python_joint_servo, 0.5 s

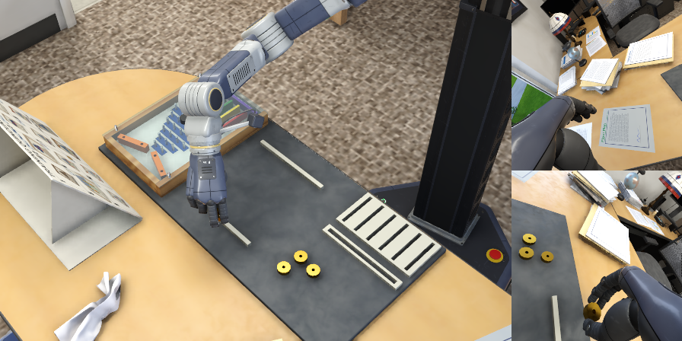R joints 53 52 -62 74 65 -69 -33, 575 -273 108, 0 0 -100, 78 62 0, 20, tips 16 28 124, 24 63 125, 6 63 125, -10 43 55, -22 42 51. L joints 74 82 -32 115 83 -115 29, 371 334 413, 0 0 -100, -100 0 0, 96, tips 15 12 123, 21 -106 124, 4 -106 125, -13 -107 122, -28 -104 102. Torso joints 554. Base. Camera 1179 297 1189, -52 -40 -76, -58 82 -4
right.servo_j([0.925, 0.907, -1.084, 1.294, 1.128, -1.205, -0.581])
right.gripper.move(0.020)
right.move_thumb(0.016, 0.028, 0.124)
right.move_index(0.024, 0.063, 0.125)
right.move_middle(0.006, 0.063, 0.125)
right.move_ring(-0.010, 0.043, 0.055)
right.move_little(-0.022, 0.042, 0.051)
left.servo_j([1.288, 1.428, -0.560, 2.009, 1.454, -2.015, 0.502])
left.gripper.move(0.096)
left.move_thumb(0.015, 0.012, 0.123)
left.move_index(0.021, -0.106, 0.124)
left.move_middle(0.004, -0.106, 0.125)
left.move_ring(-0.013, -0.107, 0.122)
left.move_little(-0.028, -0.104, 0.102)
torso.move(0.554)
base.move(0.000, 0.000, 0.000)

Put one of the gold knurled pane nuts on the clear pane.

right.servo_j([1.100, 0.982, -1.008, 1.077, 1.340, -1.358, -1.043])
right.gripper.move(0.005)
right.move_thumb(0.016, 0.039, 0.121)
right.move_index(0.023, 0.059, 0.124)
right.move_middle(0.006, 0.056, 0.123)
right.move_ring(-0.010, 0.044, 0.055)
right.move_little(-0.021, 0.042, 0.051)
left.servo_j([1.288, 1.429, -0.560, 2.008, 1.453, -2.014, 0.502])
